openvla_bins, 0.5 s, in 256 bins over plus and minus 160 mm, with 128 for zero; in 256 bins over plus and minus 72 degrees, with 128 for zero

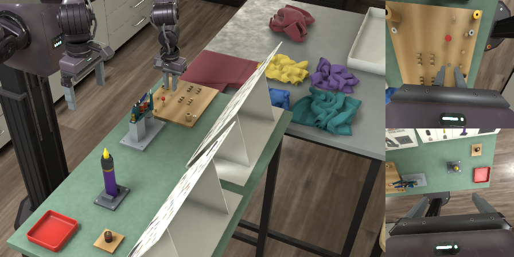R -271 -91 1244, -1 77 63, -44 57 -69, 110. L -80 -153 1762, -1 77 64, -90 -28 33, 21. Base. Camera 1047, 0 -77 -63

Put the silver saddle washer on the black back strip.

128 128 128 128 128 128 255 128 134 134 128 128 128 50 128 128 128
